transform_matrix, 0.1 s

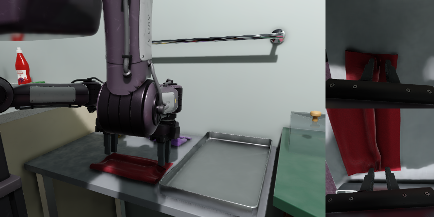R 374 -107 754, -15 1 -99, 99 -3 -15, 24. L 379 109 752, -16 1 -99, 99 -3 -16, 24. Base. Camera -257 -432 1104, 86 44 -25, 44 -90 -4
right matrix: 0.032 0.988 -0.150 0.374 0.999 -0.031 0.008 -0.107 0.003 -0.150 -0.989 0.754; gripper: 0.024
left matrix: 0.032 0.987 -0.155 0.379 0.999 -0.031 0.011 0.109 0.006 -0.156 -0.988 0.752; gripper: 0.024
base: 0.000 0.000 0.000

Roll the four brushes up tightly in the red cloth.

right matrix: 0.032 0.991 -0.132 0.381 0.999 -0.032 0.004 -0.108 -0.001 -0.132 -0.991 0.756
left matrix: 0.032 0.991 -0.129 0.387 0.999 -0.031 0.009 0.109 0.005 -0.130 -0.992 0.755
